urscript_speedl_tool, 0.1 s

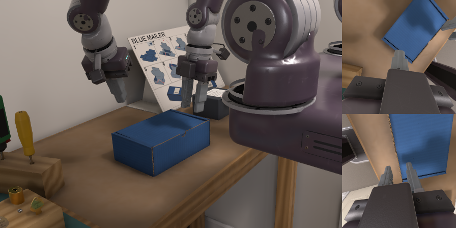R 40 306 888, -14 99 -3, -73 -9 68, 33. L -132 251 826, 16 89 42, 97 -8 -22, 0. Base. Camera 1300, -2 35 94, 100 5 0

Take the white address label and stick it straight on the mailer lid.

speedl(in_tool([0.000, 0.002, -0.005, 0.00, 0.00, 0.00]), a=5) # right
rq_move(165) # right
speedl(in_tool([0.000, 0.000, 0.000, 0.00, 0.00, 0.00]), a=5) # left
rq_move(255) # left
set_base([0.000, 0.000, 0.00])
